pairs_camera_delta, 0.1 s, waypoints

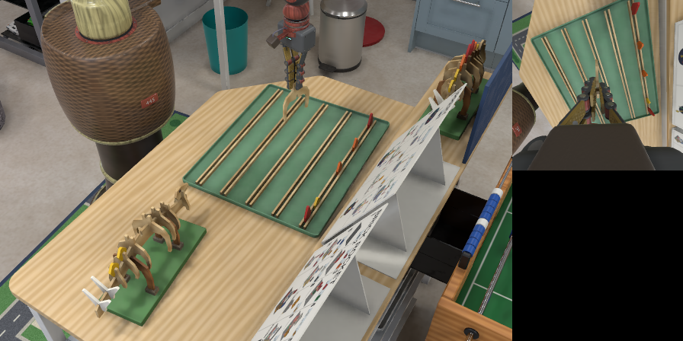R 110 -242 1595, 5 70 71, 68 50 -54, 5. Base. Camera 1171, -3 -71 -71

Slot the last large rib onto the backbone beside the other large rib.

position x=-46 y=+21 z=-60 rotation rx=+0.1 ry=+5.6 rz=+6.7 grip=-5 | base forward=+0 left=+1 turn_left=+0.0
